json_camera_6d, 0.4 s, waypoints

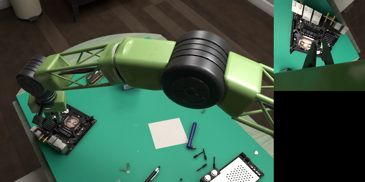R -288 107 974, -2 63 78, -99 7 -8, 18. Base. Camera 884, 2 -63 -78
{"arm": {"position": [-0.288, 0.107, 0.974], "rotation": [0.104, 0.776, -0.622, -0.994, 0.067, -0.083], "gripper": 0.018}, "base": [0.000, 0.000, 0.000]}

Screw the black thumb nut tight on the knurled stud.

{"arm": {"position": [-0.289, 0.107, 0.975], "rotation": [0.216, 0.764, -0.608, -0.976, 0.155, -0.153], "gripper": 0.008}, "base": [0.000, 0.000, 0.000]}
